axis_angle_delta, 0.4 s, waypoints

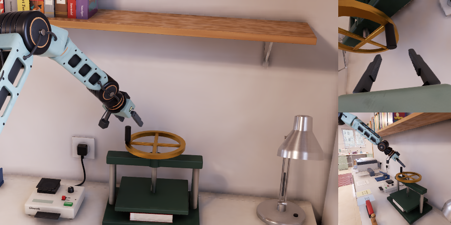R 788 -250 1066, 64 -28 -72, 41 91 0, 63. Camera -917 -516 1767, 93 8 -36, 10 -99 5

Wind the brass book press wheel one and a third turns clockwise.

position: -5.6 2.9 6.0; rotation: 0.04 0.95 0.31 0.1; gripper: 8.0
